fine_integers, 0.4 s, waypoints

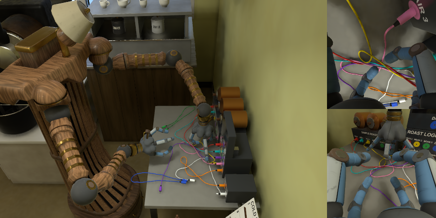R 571 30 147, 69 70 -17, 42 -58 -69, 76, tips 0 -48 179, 48 0 179, 0 48 179, -48 0 179. L 758 151 46, 0 0 -100, 91 41 0, 28, tips 0 24 163, 144 0 159, 0 -24 163, -146 0 157. Base. Camera 950 -1029 1328, -27 72 -64, 95 31 -5
57102,2973,14712,-18897,-140,-11148,7625,0,-4785,17864,4828,-34,17909,-3,4800,17893,-4814,6,17880,75761,15068,4585,-17096,-26334,5,2793,0,2359,16263,14412,6,15933,6,-2394,16301,-14617,2,15705,0,0,0

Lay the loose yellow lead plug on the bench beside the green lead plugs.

57101,2956,14703,-18874,-159,-11148,7585,0,-4781,17868,4892,-108,17921,13,4792,17899,-4839,-23,17885,75761,15079,4590,-17093,-26339,6,1598,0,1710,16265,14661,7,15691,6,-1733,16314,-14593,3,15726,-9,-3,-2
